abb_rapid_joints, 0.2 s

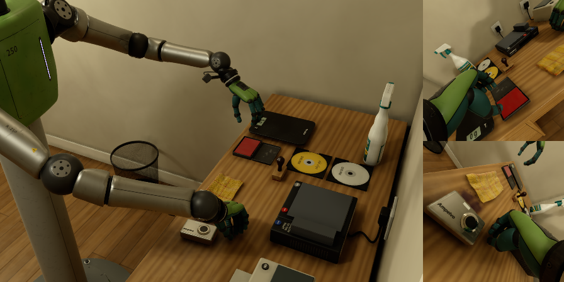R joints 59 8 -64 30 95 -52 -95, 697 -61 18, 29 0 -96, -1 100 0, 5, tips 15 37 125, 21 58 125, 4 56 125, -12 57 122, -28 57 109. L joints 33 51 -32 77 76 -45 -18, 635 376 113, 14 -16 -98, -92 34 -18, 44, tips 15 -17 124, 21 -76 125, 4 -76 126, -13 -77 121, -28 -79 109. Camera 913 -885 933, -25 78 -58, 96 30 -2
T_ROB_R: MoveAbsJ [59.3,8.2,-63.6,30.5,95.0,-52.4,-94.7], vmax, fine, tool0;
T_ROB_R: g_MoveTo 4.7;
T_ROB_R: Set_thumb [15.0,37.0,124.8];
T_ROB_R: Set_index [20.7,57.5,125.4];
T_ROB_R: Set_middle [3.7,55.9,125.2];
T_ROB_R: Set_ring [-12.5,56.6,121.8];
T_ROB_R: Set_little [-27.8,56.9,109.1];
T_ROB_L: MoveAbsJ [32.7,50.7,-31.8,77.0,75.6,-44.6,-18.1], vmax, fine, tool0;
T_ROB_L: g_MoveTo 44.4;
T_ROB_L: Set_thumb [15.1,-17.0,124.2];
T_ROB_L: Set_index [21.0,-76.3,125.3];
T_ROB_L: Set_middle [4.0,-76.3,125.5];
T_ROB_L: Set_ring [-12.6,-76.8,121.5];
T_ROB_L: Set_little [-27.6,-78.8,109.4];

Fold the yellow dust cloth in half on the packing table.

T_ROB_R: MoveAbsJ [59.7,10.2,-64.2,35.0,93.8,-52.8,-91.1], vmax, fine, tool0;
T_ROB_R: g_MoveTo 36.7;
T_ROB_R: Set_thumb [15.0,18.7,124.3];
T_ROB_R: Set_index [20.7,75.6,125.0];
T_ROB_R: Set_middle [3.7,72.8,125.3];
T_ROB_R: Set_ring [-12.5,75.2,121.8];
T_ROB_R: Set_little [-28.3,76.2,109.1];
T_ROB_L: g_MoveTo 44.6;
T_ROB_L: Set_thumb [15.1,-16.5,124.6];
T_ROB_L: Set_index [20.8,-76.4,125.3];
T_ROB_L: Set_middle [4.0,-76.8,125.7];
T_ROB_L: Set_ring [-12.4,-77.3,121.1];
T_ROB_L: Set_little [-27.3,-78.8,109.1];
